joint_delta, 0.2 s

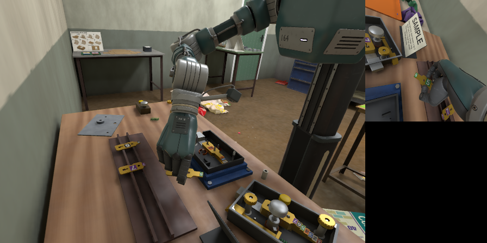R joints 61 12 -88 95 51 -54 19, 433 199 55, -2 -2 -100, 37 93 -3, 12, tips 17 27 106, 18 65 108, 6 44 66, -10 42 59, -22 41 53. Torso joints 813. Base. Camera 508 532 361, -17 -88 -45, -98 17 4

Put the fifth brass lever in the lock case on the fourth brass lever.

R449560513648342376739496t500501499i501496498m500500501r500500501l500500501 B500500500
